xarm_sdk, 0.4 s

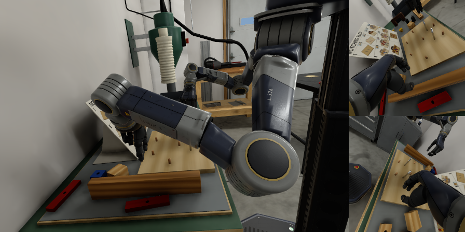R 425 -91 116, -2 8 -100, -16 98 8, 18, tips 15 30 124, 23 63 125, 6 64 125, -10 41 65, -22 40 59. L 446 331 140, 0 0 -100, -48 88 0, 40, tips 15 -20 124, 24 -74 125, 6 -75 126, -10 -40 66, -21 -39 59. Base. Camera 131 722 417, 41 -85 -33, -91 -40 -11
right.set_servo_cartesian([424.6, -91.3, 115.9, 175.3, -0.5, -171.0])
right.set_gripper_position(164)
right.move_thumb(14.9, 30.2, 124.1)
right.move_index(23.4, 63.5, 125.5)
right.move_middle(5.8, 63.9, 125.2)
right.move_ring(-9.6, 40.8, 65.4)
right.move_little(-21.7, 40.0, 58.8)
left.set_servo_cartesian([445.6, 331.1, 140.3, -179.8, 0.0, -151.1])
left.set_gripper_position(352)
left.move_thumb(15.3, -19.7, 124.0)
left.move_index(23.8, -74.3, 125.3)
left.move_middle(6.0, -74.6, 125.5)
left.move_ring(-9.6, -39.7, 65.8)
left.move_little(-21.5, -39.4, 59.2)
base.move(0.0, 0.0, 0.0)

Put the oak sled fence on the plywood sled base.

right.set_servo_cartesian([463.5, -153.5, 133.3, 177.7, -0.6, -199.5])
right.set_gripper_position(162)
right.move_thumb(14.6, 30.6, 124.2)
right.move_index(23.4, 63.6, 125.5)
right.move_ring(-9.7, 40.3, 65.5)
right.move_little(-21.6, 39.5, 59.2)
left.set_servo_cartesian([433.5, 359.6, 99.3, -180.0, 0.1, -157.6])
left.set_gripper_position(376)
left.move_thumb(15.3, -18.0, 124.0)
left.move_index(23.8, -75.5, 125.3)
left.move_middle(6.0, -74.6, 125.3)
left.move_ring(-9.6, -39.7, 65.7)
left.move_little(-21.2, -39.4, 59.5)
base.move(0.0, 0.1, 0.0)
